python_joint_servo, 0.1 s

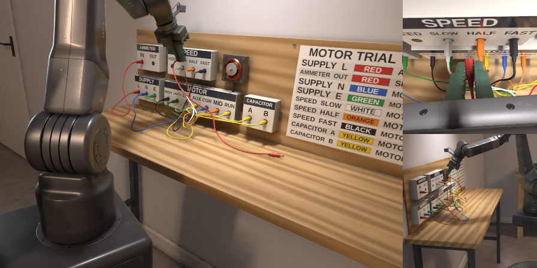R joints -51 26 78 -22 47 40, 529 389 1090, 53 21 -82, 38 -92 1, 11. Torso joints 396. Base. Camera -32 -545 1187, 55 76 -34, 82 -57 5
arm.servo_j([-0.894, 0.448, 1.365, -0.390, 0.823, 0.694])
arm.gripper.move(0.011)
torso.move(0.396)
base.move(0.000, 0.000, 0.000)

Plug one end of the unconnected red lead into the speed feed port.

arm.servo_j([-0.974, 0.525, 1.258, -0.441, 0.894, 0.823])
arm.gripper.move(0.000)
